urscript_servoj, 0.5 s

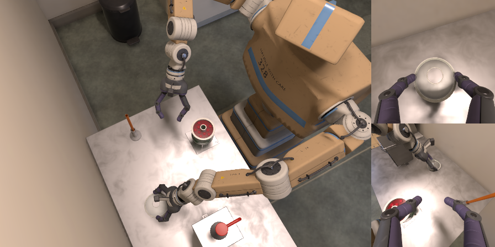R joints 125 29 -112 109 -41 3 -144, 479 -72 1001, 40 49 -77, 77 -64 -1, 46, tips 0 -31 146, 0 31 147. L joints 96 7 -130 50 -29 6 -141, 661 152 803, 54 -19 -82, -34 -94 0, 78, tips 0 51 146, 0 -43 147. Torso joints 420. Base. Camera 637 338 2038, -17 -32 -93, -88 47 0
servoj([2.1881, 0.5122, -1.9532, 1.9073, -0.7180, 0.0602, -2.5098]) # right
rq_move(162) # right
set_thumb([0.000, -0.031, 0.146]) # right
set_index([0.000, 0.031, 0.147]) # right
servoj([1.6688, 0.1167, -2.2636, 0.8743, -0.5149, 0.1086, -2.4661]) # left
rq_move(98) # left
set_thumb([0.000, 0.051, 0.146]) # left
set_index([0.000, -0.043, 0.147]) # left
set_torso([0.420])
set_base([0.000, 0.000, 0.0000])

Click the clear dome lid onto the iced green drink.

servoj([2.1620, 0.4824, -2.0186, 1.4347, -0.7074, 0.3770, -2.8133]) # right
rq_move(163) # right
set_thumb([0.000, -0.032, 0.146]) # right
rq_move(131) # left
set_thumb([0.000, 0.046, 0.146]) # left
set_index([0.000, -0.037, 0.147]) # left
set_base([0.000, 0.000, -0.0001])
